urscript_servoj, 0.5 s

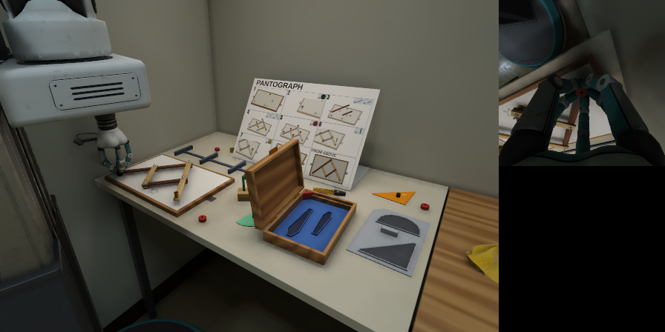R joints -79 60 110 0 10 50, 140 431 828, 0 0 -100, 87 49 0, 17, tips 0 -16 146, 13 -8 146, 12 10 145, -6 16 146, -17 -1 146. Torso joints 863. Base. Camera 35 -615 1266, 48 76 -43, 84 -55 -2
servoj([-1.3865, 1.0512, 1.9133, 0.0081, 0.1731, 0.8719])
rq_move(228)
set_thumb([0.000, -0.016, 0.146])
set_index([0.013, -0.008, 0.146])
set_middle([0.012, 0.010, 0.145])
set_ring([-0.006, 0.016, 0.146])
set_little([-0.017, -0.001, 0.146])
set_torso([0.863])
set_base([0.000, 0.000, 0.0000])

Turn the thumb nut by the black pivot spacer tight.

servoj([-1.3873, 1.0525, 1.9136, 0.0066, 0.1729, 0.8874])
rq_move(225)
set_thumb([0.000, -0.017, 0.146])
set_index([0.014, -0.008, 0.146])
set_middle([0.012, 0.011, 0.145])
set_ring([-0.007, 0.017, 0.146])
set_little([-0.018, -0.002, 0.146])
set_base([0.000, 0.000, -0.0003])
